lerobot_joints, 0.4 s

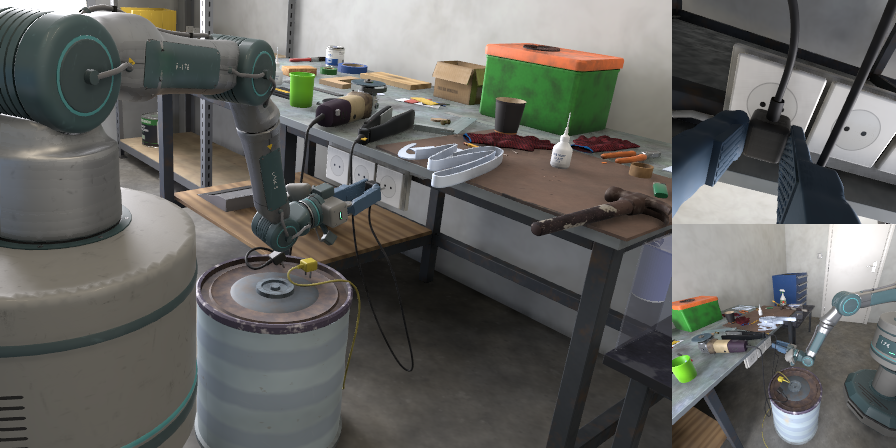R joints 18 91 68 27 -83 -10, 756 -344 617, 70 -69 20, 70 71 -1, 28. Torso joints 24. Camera -656 -370 1078, 93 6 -37, 9 -99 7
{"j1.pos": 17.5, "j2.pos": 90.5, "j3.pos": 68.5, "j4.pos": 26.5, "j5.pos": -82.8, "j6.pos": -9.6, "grip.pos": 32, "t1.pos": 23.8}

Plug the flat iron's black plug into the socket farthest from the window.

{"j1.pos": 17.7, "j2.pos": 91.6, "j3.pos": 66.2, "j4.pos": 26.8, "j5.pos": -82.3, "j6.pos": -9.9, "grip.pos": 0, "t1.pos": 23.8}
